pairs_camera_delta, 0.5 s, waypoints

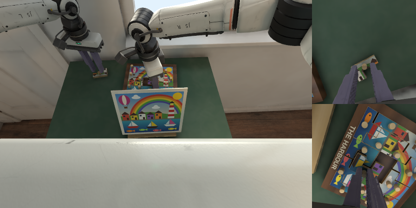R -4 -80 581, 11 44 89, -30 -84 45, 10. L -260 -156 626, 0 47 88, -99 -13 7, 27. Base. Head 0 62. Camera 527, 0 -47 -88

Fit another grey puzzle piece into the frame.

R: position x=+0 y=+3 z=+3 grip=-10 | L: position x=-1 y=+1 z=+1 | base forward=+0 left=+0 turn_left=+0.0 | head pan=-0.1 tilt=-0.1
